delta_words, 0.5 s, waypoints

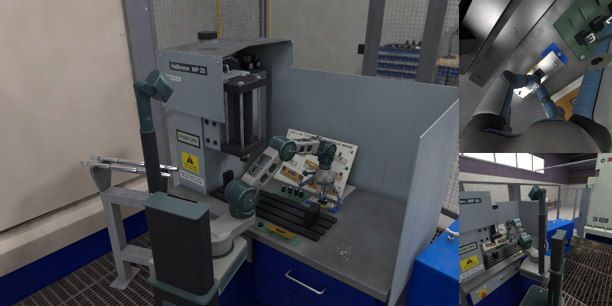R 429 984 1597, -1 100 0, 65 1 76, 10, tips 0 -15 157, 128 0 135, 0 14 156, -97 0 156. Base. Camera 1034, -2 42 91, 100 4 0

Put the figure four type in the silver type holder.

R down 6 close 10t500510495i500500500m500483491r500500500 B500500500
